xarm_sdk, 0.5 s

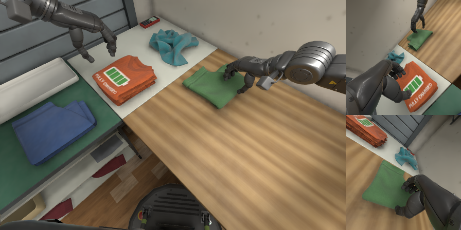R 535 -175 850, 12 10 -99, 78 61 16, 52, tips 15 14 124, 21 80 125, 4 80 125, -13 81 121, -27 83 109. L 506 254 973, 0 0 -100, -57 82 0, 46, tips 15 -16 124, 21 -77 125, 4 -77 125, -12 -78 122, -28 -80 109. Base. Head 5 50. Camera 144 7 1257, 51 5 -86, 8 -100 -1
right.set_servo_cartesian([534.8, -174.6, 850.1, 171.0, 0.0, 128.1])
right.set_gripper_position(457)
right.move_thumb(15.3, 13.6, 124.2)
right.move_index(21.0, 80.1, 125.4)
right.move_middle(3.9, 80.4, 125.1)
right.move_ring(-12.7, 80.8, 121.4)
right.move_little(-27.5, 82.7, 109.1)
left.set_servo_cartesian([506.0, 254.4, 972.6, -179.9, 0.3, -145.0])
left.set_gripper_position(408)
left.move_thumb(15.3, -16.2, 124.3)
left.move_index(21.1, -77.3, 125.3)
left.move_middle(4.0, -77.3, 125.0)
left.move_ring(-12.4, -77.8, 121.8)
left.move_little(-27.7, -79.6, 109.4)
base.move(0.0, 0.0, 0.0)
head.move(4.9, 50.1)

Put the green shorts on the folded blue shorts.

right.set_servo_cartesian([530.5, -177.4, 825.4, 171.0, 0.0, 128.1])
right.set_gripper_position(458)
right.move_thumb(15.4, 13.3, 124.3)
right.move_index(21.0, 80.3, 125.4)
right.move_middle(3.9, 80.5, 125.1)
right.move_ring(-12.6, 81.0, 121.5)
right.move_little(-27.4, 82.9, 109.0)
left.set_servo_cartesian([505.9, 254.3, 972.6, -179.9, 0.3, -145.0])
left.set_gripper_position(407)
left.move_thumb(15.1, -15.9, 124.3)
left.move_index(21.2, -77.1, 125.2)
left.move_middle(4.2, -78.1, 125.5)
left.move_little(-27.3, -79.9, 109.6)
head.move(5.0, 50.0)
